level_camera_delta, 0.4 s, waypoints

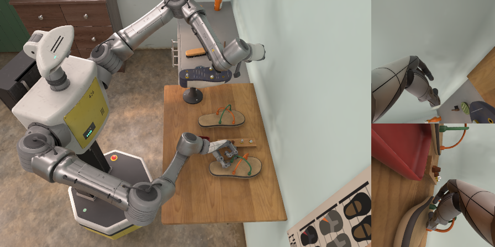R 203 1033 531, 64 55 -54, 68 -8 73, 14, tips 16 30 122, 18 72 123, 7 48 76, -11 45 68. L 279 774 913, -6 72 69, -99 4 -13, 13, tips 16 -30 122, 18 -72 124, 7 -47 80, -11 -43 71. Base. Camera 1063, 0 81 58, 100 0 0

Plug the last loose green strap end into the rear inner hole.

R491477508504500503499t500500500i500500500m500499504r500499503 L500500500500500500499t500500500i500500500m500500500r500500499 B500500500
